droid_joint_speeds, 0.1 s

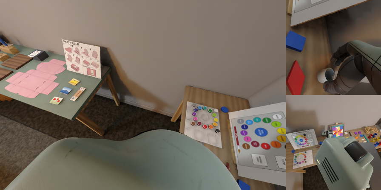R joints 88 25 96 25 -90 -58, 194 -606 72, -11 -22 -97, 89 -46 0, 62, tips 20 16 148, 31 97 150, 8 97 150, -13 48 80. Torso joints 576. Base. Camera 92 35 765, 49 29 -82, 51 -86 0

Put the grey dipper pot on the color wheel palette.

[0.00, 0.01, -0.09, -0.03, 0.09, -0.01, 0.46, 0.000, 0.000, 0.000, 0.000, 0.000, 0.000, 0.000, 0.000, 0.000, 0.000, 0.000, 0.000, 0.000, 0.000, 0.000, 0.00]
